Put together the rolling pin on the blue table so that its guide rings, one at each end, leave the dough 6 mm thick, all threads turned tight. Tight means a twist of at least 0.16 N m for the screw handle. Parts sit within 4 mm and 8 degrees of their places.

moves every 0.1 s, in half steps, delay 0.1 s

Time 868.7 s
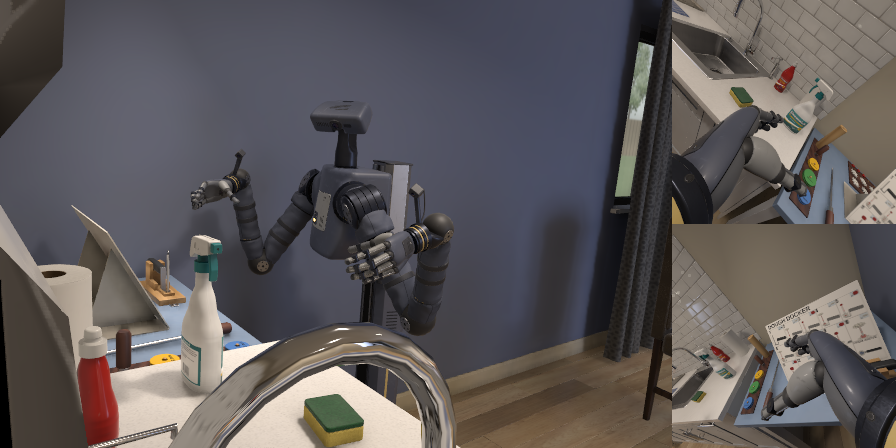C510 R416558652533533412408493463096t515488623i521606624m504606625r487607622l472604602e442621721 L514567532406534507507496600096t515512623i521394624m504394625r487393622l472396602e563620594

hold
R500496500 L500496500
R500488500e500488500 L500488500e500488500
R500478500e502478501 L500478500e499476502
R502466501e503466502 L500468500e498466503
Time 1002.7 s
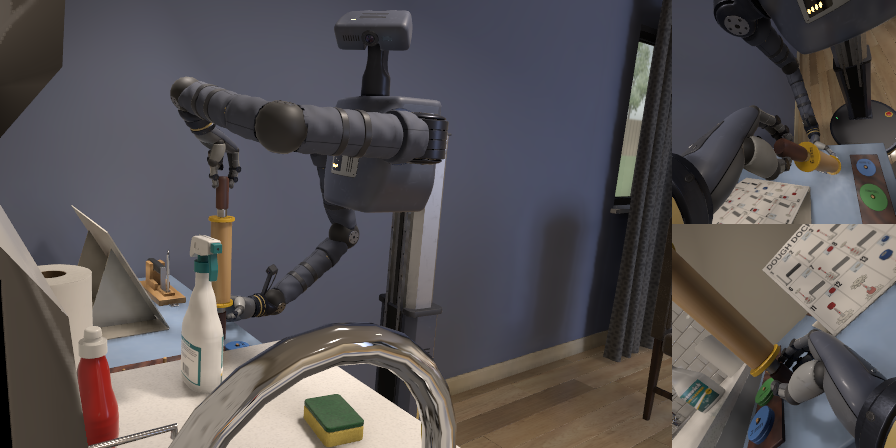C510 R437618572495504400401485504030t515524624i521569626m505569625r489567621l472565609e513580662 L437536570501600500451501413020t507471623i524438625m507434626r489457556l478458551e477501497

R503484569498498499500t500481500i500520500m499520500r499519501l500523499 Lt507480495
R498454559499494495500i500513500m499513500r499516500
R493420535499488490500 Lt507480494
R490398513498486487500l501502499
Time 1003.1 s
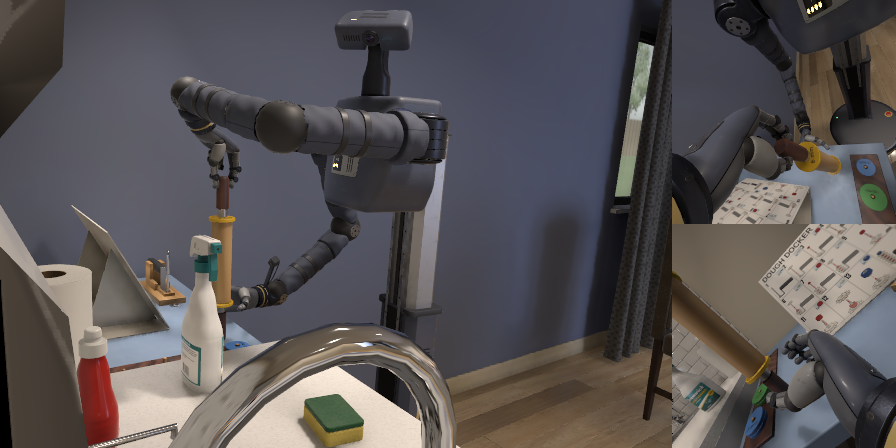C510 R437611585498504400401488501071t515504624i521590625m504590625r488589622l472591609e512573679 L437536570501600500451501413021t509472624i524437625m507435626r489457556l478458551e477501497

R491392499498486487500 Lt507480494m499512495
R492394486498486487500
R494400475497486489500
R497428459496490491500 Lt506479494i498510497m499511496
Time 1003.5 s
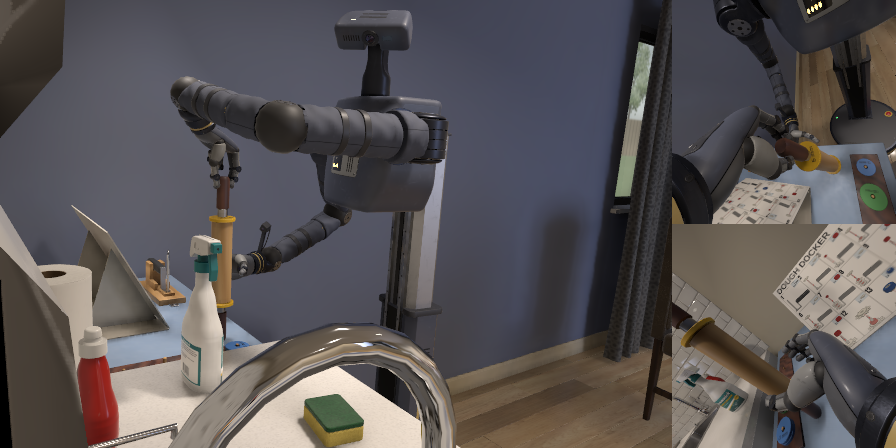C510 R436591585508503400400496492073t515502624i521591625m504591625r488591622l473590609e506567691 L437536570501600500451500413021t512472624i524437625m507435625r489457556l478458551e477501497

R502460445499494495500
R506482447 L501500498
R507494457
R504500470
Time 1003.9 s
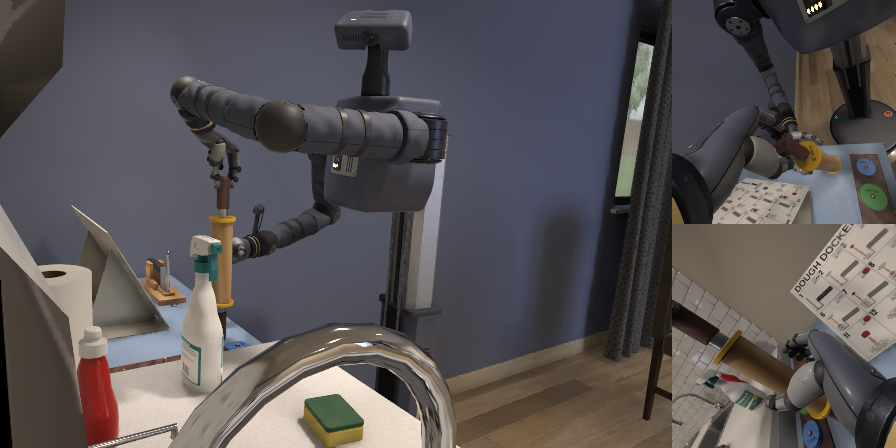C510 R436580575513501401401501487073t515503624i521591625m504591625r488591622l473590609e498568690 L437536570501600500451500413021t514472624i524436625m506436625r489457556l478458551e477501497

R502500480
R501500491
hold
hold
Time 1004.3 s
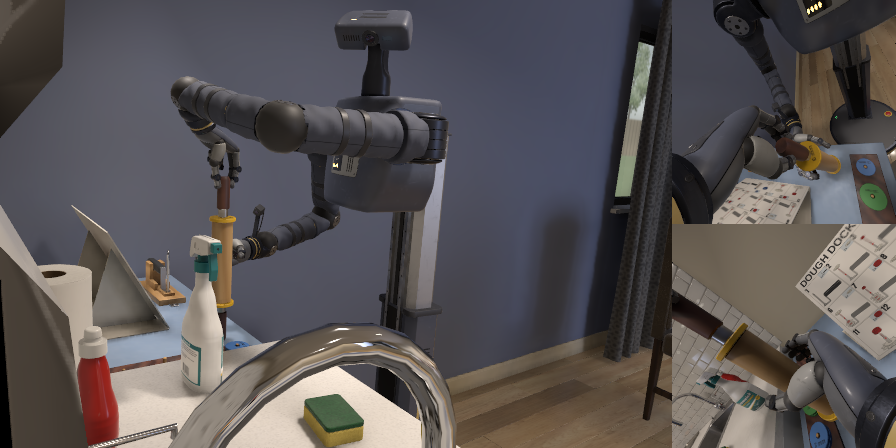C510 R437580571513501401401500487073t515503624i521591625m504591625r488591622l473590609e498570687 L437536570501600500451500413021t514472624i524436625m506436625r489457556l478458551e477501497

R501500498t500504500i500496500m500497500r499497500l499498500
Rt500506500i500494500m500495500r499495500l499496500
Ri500494500m500495500r500495500l499497500 Lt505479493
Rt500505500i500494500m500495500r500495500l499501499
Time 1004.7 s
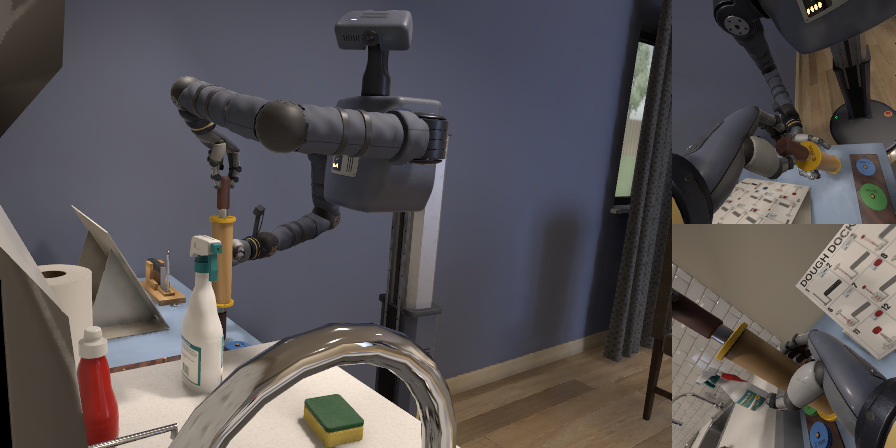C510 R437580570513501401401500487065t515507624i521586625m504587625r487587622l473584611e498571687 L437536570501600500451500413021t514472624i524436625m506436625r489457556l478458551e477501497

Rt500505500i500494500m500495500r500495500l499503498
Rt500505500i500495500m500495500r500495500l499504498
R500500500t500505500i500495500m500495500r500495500l499508498
Rt500504500i500495500m500495500r500495500
